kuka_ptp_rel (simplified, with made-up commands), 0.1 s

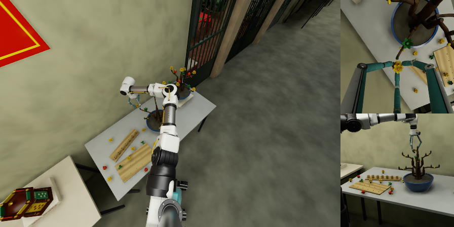R joints 27 96 -40 88 95 -77 -86, 371 -731 292, 0 -1 -100, 17 99 -1, 31, tips 0 -21 198, 19 11 199, -19 11 199. Torso joints 523. Base. Head -83 58. Camera -19 -83 1254, 6 -52 -85, -99 -12 0

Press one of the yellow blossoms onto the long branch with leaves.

PTP_REL {A1 -0.09, A2 0.16, A3 -0.21, A4 0.04, A5 0.16, A6 0.29, A7 -0.09}
GRIP(15.8)
